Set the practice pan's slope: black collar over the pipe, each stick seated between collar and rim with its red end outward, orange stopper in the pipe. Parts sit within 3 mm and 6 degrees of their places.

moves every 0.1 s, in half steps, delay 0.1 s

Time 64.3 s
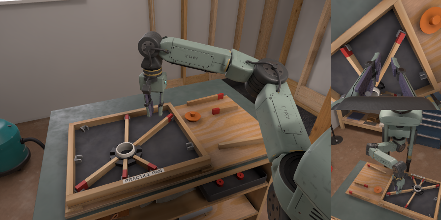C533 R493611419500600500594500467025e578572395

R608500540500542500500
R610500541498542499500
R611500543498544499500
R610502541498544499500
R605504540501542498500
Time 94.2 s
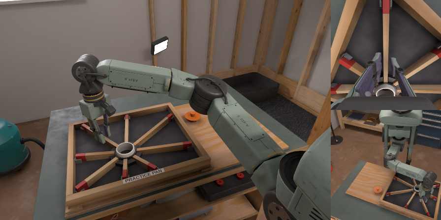C533 R442618397500600500562500578022e529580390

R519456508
R535466514500502500500
R556482524500504500500
R575494533500504500500
R594500541500506500500
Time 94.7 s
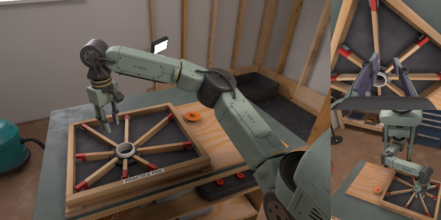C533 R454610402500600500564500577034e540576393

R607500547498508499500
R613500550498508499500
R616500549498506499500
R616502549498506499500
R616504552498508499500
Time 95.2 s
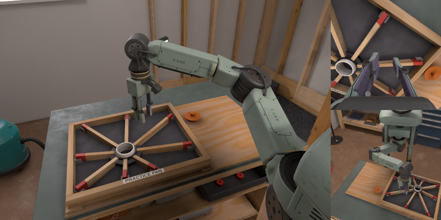C533 R481610414500600500568500573034e563577398

R619508552498508499500
R616510549500508500500e599488480
R610516547501508498500e594482473
R598516542500506497500e575498477
R582518536498504499500
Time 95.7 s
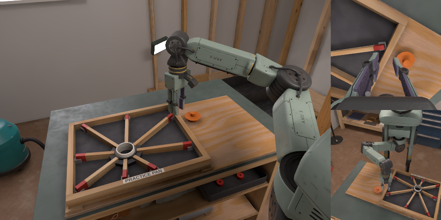C533 R512613427500600500574500568034e590577394

R563518528498504499500
R540512518
R525508511501502498500
R512504505
hold
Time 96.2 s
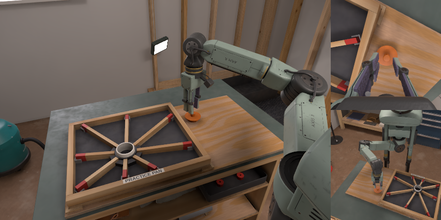C533 R525617432500600500575500566034e601580391

R500500500500500500500
hold
R500502500
R499508502
R499514502
R500518500
R501520498
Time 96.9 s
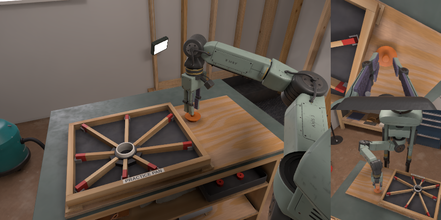C533 R525619433500600500575500566034e601582392

R500520500
R500518500
R500514500
R500510500
hold
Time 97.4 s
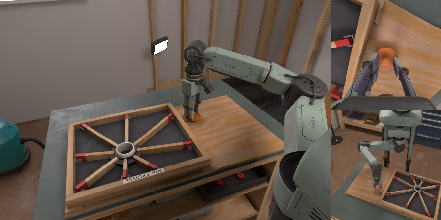C533 R525623432500600500575500566034e602584392

hold
R500500500500500500466
hold
hold
hold
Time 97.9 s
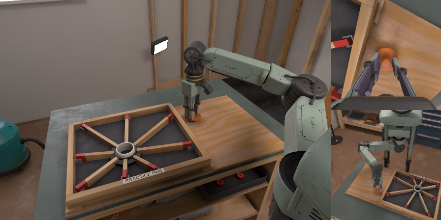C533 R525624432500600500575500566021e602584392

hold
hold
hold
hold
hold
